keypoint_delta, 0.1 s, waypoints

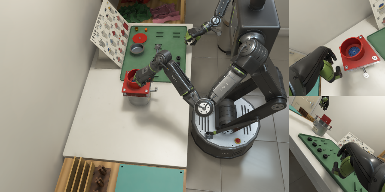R 169 1263 1266, -52 82 -23, -76 -57 -32, 11, tips 17 29 106, 17 66 108, 7 43 74, -9 41 66, -21 39 59. L -103 1107 852, 1 100 0, 100 -1 5, 11, tips 18 -28 107, 17 -66 108, 6 -43 74, -10 -40 66, -21 -39 59. Base. Camera 2087, -8 82 57, 100 9 0

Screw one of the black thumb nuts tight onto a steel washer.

R501500500502503503495498500t500500500i500500500m500500500l500500500 L500501500504499501495499501t500502501i500500500m500500500r500500499l499500499 B500500500
